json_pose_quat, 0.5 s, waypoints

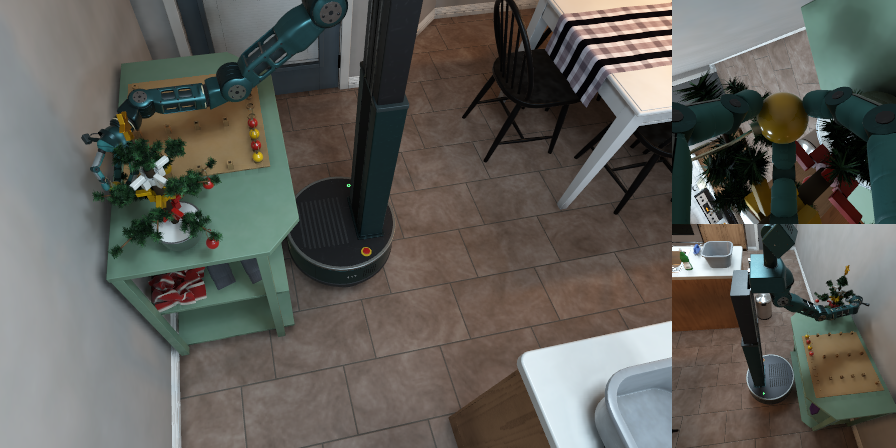R 720 266 1038, 22 71 -67, -71 -35 -61, 33, tips 0 -26 152, 21 12 153, -21 12 152. Base. Camera 288 1121 2048, -12 -52 -85, -98 20 2
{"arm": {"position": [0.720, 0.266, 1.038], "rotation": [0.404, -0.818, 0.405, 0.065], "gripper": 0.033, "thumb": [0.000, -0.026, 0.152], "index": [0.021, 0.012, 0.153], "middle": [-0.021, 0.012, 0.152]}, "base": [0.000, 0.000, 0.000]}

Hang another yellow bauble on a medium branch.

{"arm": {"position": [0.720, 0.272, 1.035], "rotation": [0.405, -0.818, 0.403, 0.058], "gripper": 0.018, "thumb": [0.000, -0.019, 0.150], "index": [0.010, 0.005, 0.148], "middle": [-0.010, 0.006, 0.148]}}
